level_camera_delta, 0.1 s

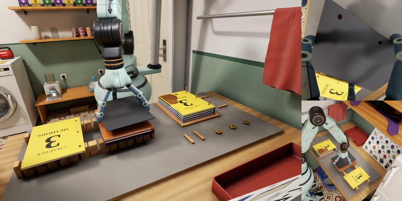R -116 271 556, 2 100 2, 40 1 -92, 142, tips 0 -88 142, 81 46 140, -81 45 140. Base. Camera 363, -2 40 92, 100 4 0

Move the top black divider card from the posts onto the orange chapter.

R492517495499500501500t500504501i487496506m514496506 B500500500
